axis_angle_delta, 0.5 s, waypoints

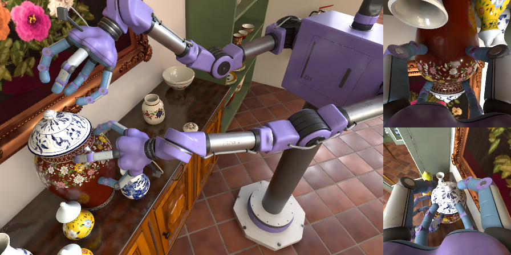R 946 -246 1366, 82 20 -54, -21 -77 -60, 75, tips 0 -47 179, 47 0 179, 0 47 179, -47 0 179. L 933 -169 1155, 67 -64 -38, 29 70 -65, 127, tips 0 71 179, 75 0 179, 0 -76 179, -77 1 179. Camera 941 350 1701, -40 -60 -69, -84 55 0

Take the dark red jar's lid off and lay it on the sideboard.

right position: 1.8 0.4 -2.0; rotation: -0.96 0.20 -0.18 1.0; gripper: 7.5; thumb: 0.0 0.0 -0.1; index: 0.0 0.0 -0.1; middle: 0.0 0.0 -0.1; ring: 0.0 0.0 0.0
left position: 0.1 -0.1 0.0; rotation: 0.56 0.12 0.82 0.1; gripper: 11.3; thumb: 0.0 -0.1 0.0; index: -0.4 -0.1 0.0; middle: 0.0 0.4 0.0; ring: 0.2 -0.1 0.0
